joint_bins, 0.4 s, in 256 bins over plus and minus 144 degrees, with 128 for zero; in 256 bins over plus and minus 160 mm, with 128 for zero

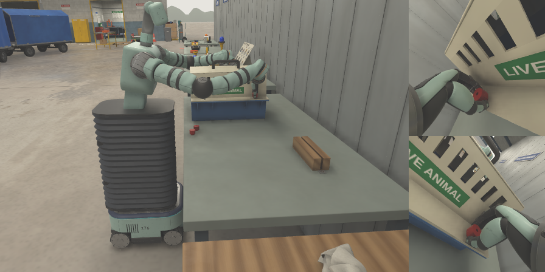R joints 70 47 -35 69 129 -86 -29, 625 -154 146, 5 22 -97, 20 95 23, 21, tips 12 22 104, 18 57 105, 3 56 105. L joints 61 58 -36 95 88 -62 20, 627 185 145, 18 -14 -97, -76 61 -23, 22, tips 14 -21 104, 18 -56 105, 3 -55 105. Torso joints 183. Base. Camera 284 -1614 507, 5 93 -37, 100 -6 -2

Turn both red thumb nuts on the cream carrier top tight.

125 136 122 152 86 146 182 19 128 128 128 128 128 128 128 127 127 137 118 130 99 167 99 85 20 128 126 128 128 130 128 128 130 128 128 128 128 128
